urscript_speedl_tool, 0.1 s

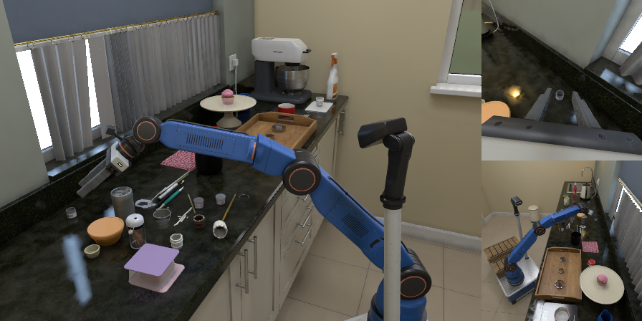R -502 573 1063, -77 59 -23, -28 1 96, 53. Camera 666, -1 42 91, 100 2 0

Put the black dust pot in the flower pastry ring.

speedl(in_tool([-0.010, -0.003, 0.051, 0.00, 0.00, 0.00]), a=5)
rq_move(150)
